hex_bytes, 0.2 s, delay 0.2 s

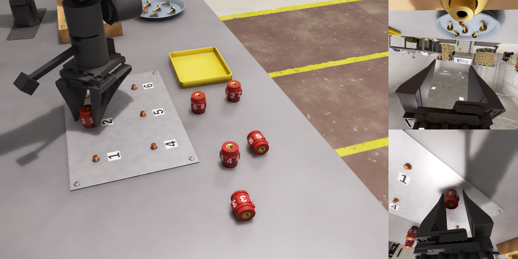R -199 415 555, -1 100 -1, -91 -1 41, 40. L -162 328 1043, 89 46 4, -1 -7 100, 75. Camera 435, -1 63 78, 100 2 0

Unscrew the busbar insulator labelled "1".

7E68077FF7FD800DA076E800800800800800800000
